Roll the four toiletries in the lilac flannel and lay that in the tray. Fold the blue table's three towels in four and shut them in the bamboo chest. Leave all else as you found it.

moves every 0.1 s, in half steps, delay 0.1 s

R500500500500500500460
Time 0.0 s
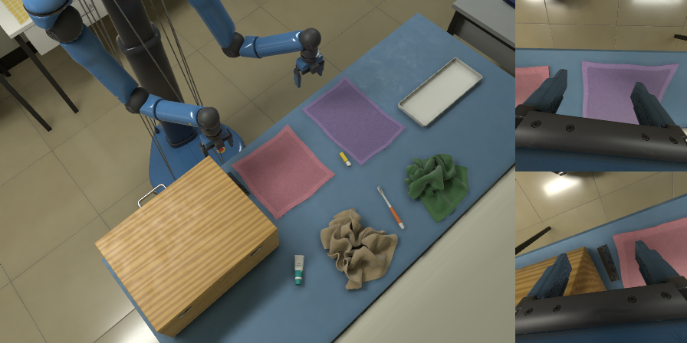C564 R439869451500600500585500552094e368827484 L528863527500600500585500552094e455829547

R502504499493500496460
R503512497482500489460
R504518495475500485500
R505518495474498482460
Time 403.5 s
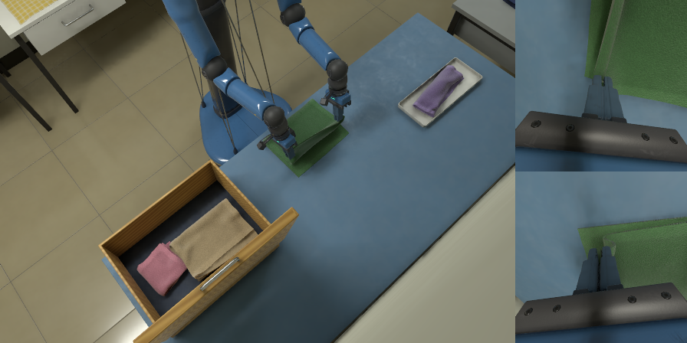C564 R507881451526595481440531573007e437827519 L557881492509594466439532573003e513827581

R453426551485500487500 L454428554487500488500
R453426551485500487500 L452428555487500488500
R455426552485502487500 L452428555487500486500
R452426553485502487500 L451428557485500486500
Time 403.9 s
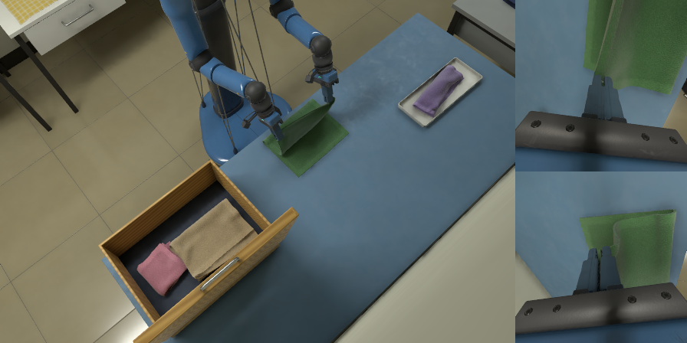C564 R497864463535589470443545569007e424833533 L546864504518588456443545568003e503833597

R449434556484500489500 L449436558487500486500
R449442558486500490500 L449444558487498488500
R451446557488502490500 L450448559487498488500
R454452554488502490500 L453452556489500489500
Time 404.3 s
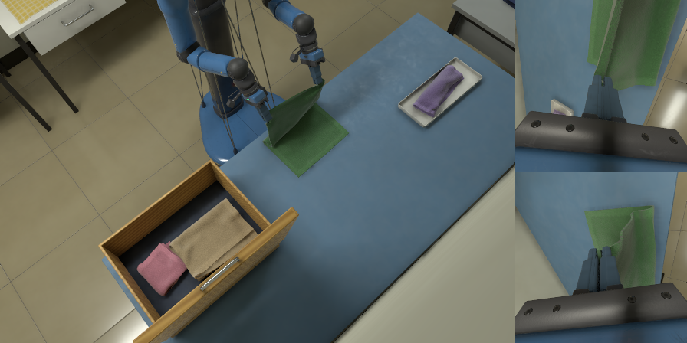C564 R486850476542582461448557563007e410835547 L536851516525581447447557563003e495835613

R464472542492500492500 L463472544492500492500
R476492529495500495500 L474492532495500495500
R479500523497502497500 L480502526497500497500
R482504522497500497500 L481504524499500498500
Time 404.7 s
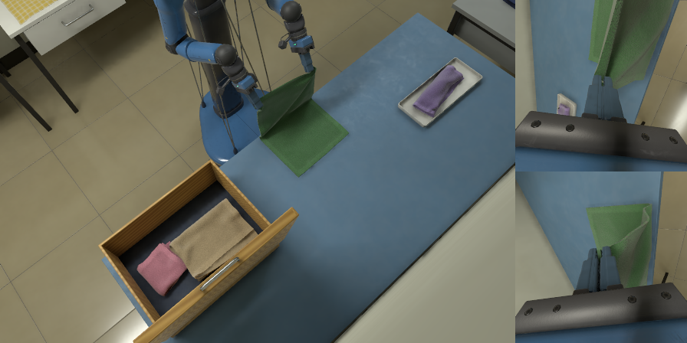C564 R479845484545578456451563560007e398833557 L528845525529577443451563559003e491834627

R488512513498500499500 L487512517
R495518505 L495518509502498501500
R500512500502502501500 L499514504
hold
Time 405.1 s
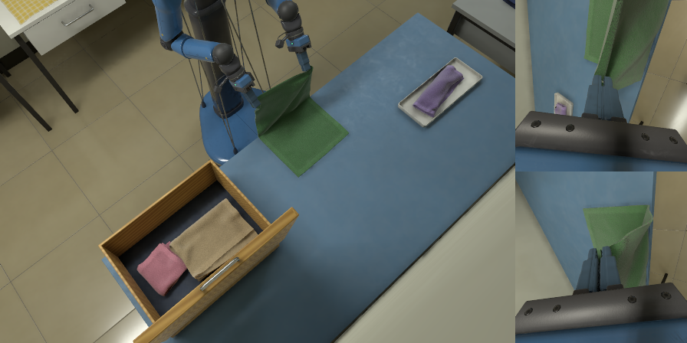C564 R477848487546577456451563560007e393831561 L526848527529577443450563559003e490833632

hold
hold
hold
hold
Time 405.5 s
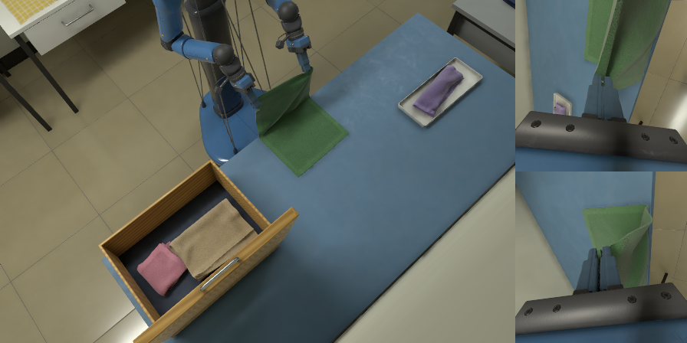C564 R477848487545577456451563560007e393831560 L526848527529577443450563559003e490833632

hold
hold
hold
R507502490501500502500 L509502490502500501500
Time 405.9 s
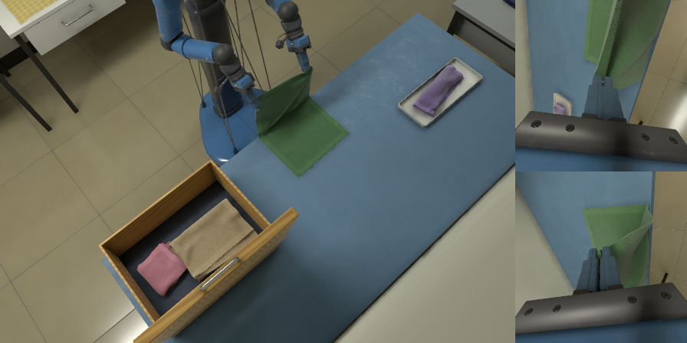C564 R477848487545577456451563560007e393831560 L526848527529577443450563559003e490832633

R514506481503500503500 L517506482504500501500
R519506476503500503500 L520508479504500501500
R520508474503500503500 L521508477503500503500
R526518468505500504500 L527516470505500505500
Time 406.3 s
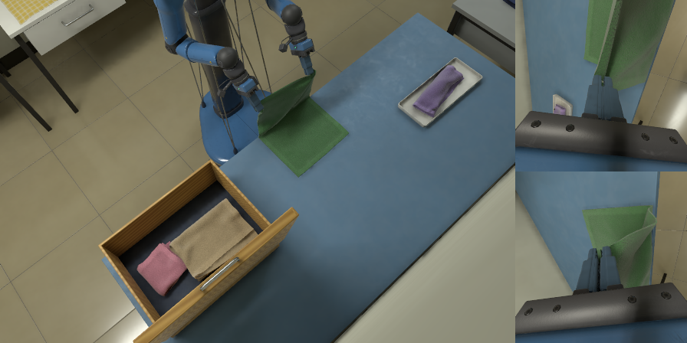C564 R480849483544579458450561561007e398833557 L529850523528579445449561561003e491833627

R531528463509500507500 L533528463509500507500
R534532460508500508500 L536532460509500507500
R535532458509500507500 L536534460509500507500
R530532460509500507500 L533534463509498507500
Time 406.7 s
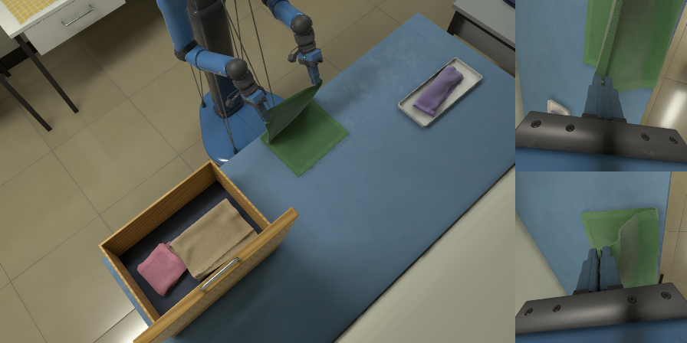C564 R487856475540584462447555565007e408834549 L536856515524583449447555564003e494835616

R526534466509500507500 L529534469509498507500
R525534470509500507500 L527534470509500505500
R525534470509500507500 L527534470509500505500
R526534468509500507500 L527536470509500507500
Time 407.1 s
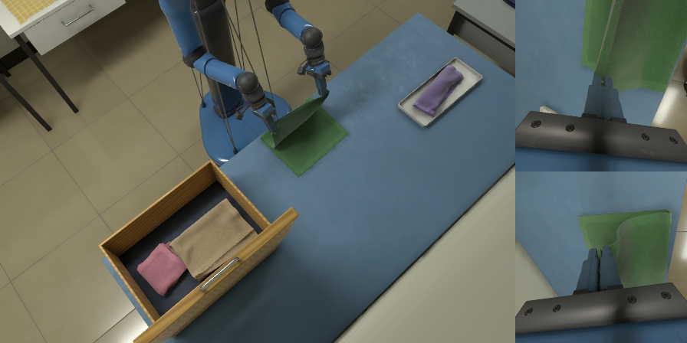C564 R493863467536588468444547568007e416834540 L542863507520587455444548568003e499834605

R526534466509500507500 L527536470509500507500
R526536468509500507500 L527538470509500507500
R525538470508500508500 L526538472509500507500
R523538471508500508500 L526538474509498507500
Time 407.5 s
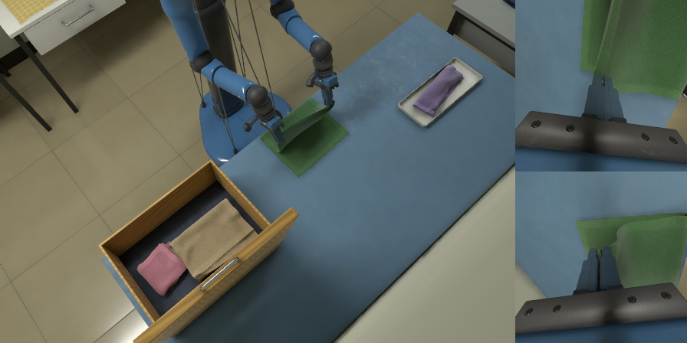C564 R499871460531591474442540571007e424833532 L548871500515590460442541570003e504833596

R523536471507500506500 L526538474510498507500
R523536471507502506500 L524540473510500507500
R523538471509502507500 L524538473509500507500
R522536473507500506500 L523536475507500506500
